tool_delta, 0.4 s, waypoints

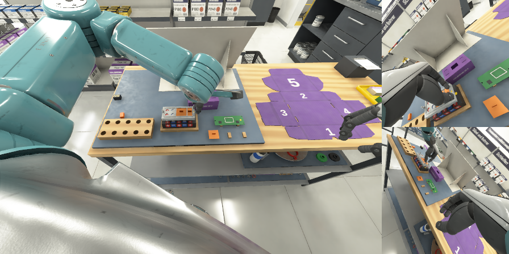R 375 268 148, 0 100 0, -45 0 89, 22, tips 15 28 124, 23 65 125, 6 65 125. L 22 350 327, 2 100 2, 15 2 -99, 5, tips 15 -32 125, 15 -61 125, 7 -43 73. Base. Camera 478, 0 82 57, 100 0 0

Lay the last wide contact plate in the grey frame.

R500500500500500500499t500500500i500500500m500499500 L551545556499498500501t500500500i500499500m500500501 B500500500
